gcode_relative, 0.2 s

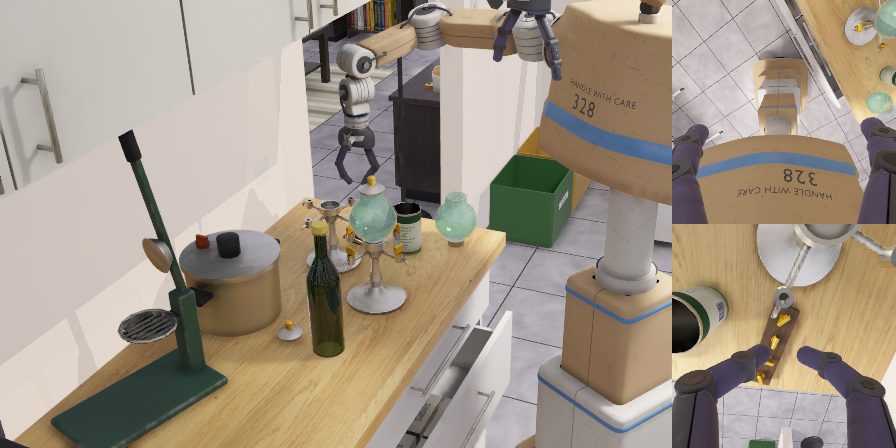R 290 -616 177, 3 -3 -100, 60 -80 5, 22, tips 0 -20 145, 0 19 146. L 280 -43 606, 0 0 -100, 0 -100 0, 126, tips 0 75 146, 0 -74 147. Base. Camera 1338 1062 1082, -45 -77 -46, -85 53 -6

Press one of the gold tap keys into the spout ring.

T1 G91 G1 X-38.5 Y-15.7 Z-22.8 A-0.8 B-0.6 C4.1 S4.3
T1 M100 (thumb) 0.0 3.3 0.3
T1 M100 (index) 0.0 -1.6 1.5
T2 G91 G1 X0.6 Y0.2 Z-0.1
